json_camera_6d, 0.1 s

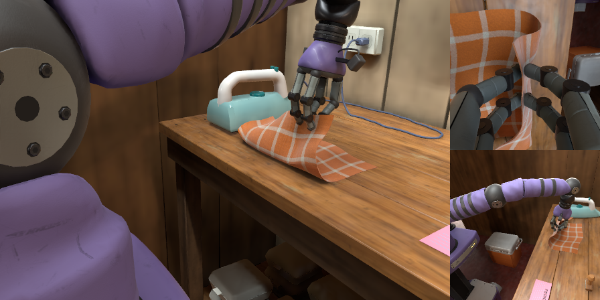R 162 -58 801, -20 95 24, -82 -3 -57, 0, tips 19 -7 148, 18 7 148, -18 3 147, -18 -8 149. Camera 1137, 0 -93 -36
{"arm": {"position": [0.162, -0.058, 0.801], "rotation": [0.535, 0.309, -0.787, -0.821, -0.033, -0.570], "gripper": 0.000, "thumb": [0.019, -0.007, 0.148], "index": [0.018, 0.007, 0.148], "middle": [-0.018, 0.003, 0.147], "ring": [-0.018, -0.008, 0.149]}}

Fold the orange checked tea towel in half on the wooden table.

{"arm": {"position": [0.176, -0.056, 0.813], "rotation": [0.542, 0.303, -0.784, -0.828, 0.033, -0.560], "gripper": 0.000, "thumb": [0.018, 0.020, 0.131], "index": [0.018, -0.034, 0.121], "middle": [-0.018, -0.033, 0.122], "ring": [-0.018, 0.032, 0.121]}}
